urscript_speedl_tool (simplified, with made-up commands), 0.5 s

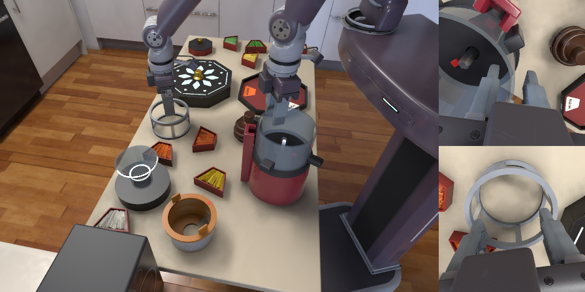R -153 587 732, 1 100 0, -21 1 98, 66. L 132 488 567, 0 100 -2, -27 2 96, 32. Base. Camera 678, 0 72 69, 100 0 0

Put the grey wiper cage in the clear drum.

right: speedl(in_tool([0.003, 0.001, 0.064, 0.00, -0.01, 0.00]), a=5)
right: rq_move(14)
left: speedl(in_tool([0.000, 0.000, 0.000, 0.00, 0.00, 0.00]), a=5)
left: rq_move(169)
set_base([0.000, 0.000, 0.000])
